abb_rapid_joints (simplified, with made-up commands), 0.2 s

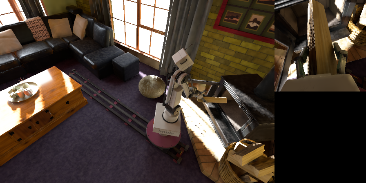R joints -48 -4 147 -43 53 -123, 428 242 292, 81 9 -58, 11 -99 0, 83. Torso joints 9. Base. Camera -171 -1064 1602, -13 69 -71, 98 20 1
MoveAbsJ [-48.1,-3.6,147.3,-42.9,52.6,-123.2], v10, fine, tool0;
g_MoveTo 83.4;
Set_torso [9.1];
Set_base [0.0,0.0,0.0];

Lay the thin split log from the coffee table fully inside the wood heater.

MoveAbsJ [-47.4,6.2,154.7,-44.7,54.0,-120.7], v200, fine, tool0;
g_MoveTo 73.8;
Set_base [0.0,0.1,0.0];
